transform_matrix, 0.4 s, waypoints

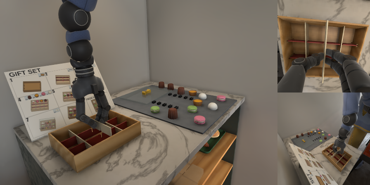R 362 -703 937, -5 -3 -100, -82 -57 5, 0, tips 0 -8 176, 15 11 177, -15 11 178. Base. Camera 308 -107 1225, -18 -94 -30, -98 21 -6
matrix: 0.567 -0.823 -0.045 0.362 -0.824 -0.566 -0.025 -0.703 -0.005 0.051 -0.999 0.937; gripper: 0.000; thumb: 0.000 -0.008 0.176; index: 0.015 0.011 0.177; middle: -0.015 0.011 0.178
base: 0.000 0.000 0.000

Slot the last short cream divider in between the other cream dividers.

matrix: 0.559 -0.828 -0.045 0.362 -0.829 -0.559 -0.014 -0.703 -0.014 0.045 -0.999 0.917; thumb: 0.000 0.013 0.164; index: 0.015 -0.008 0.167; middle: -0.015 -0.008 0.169
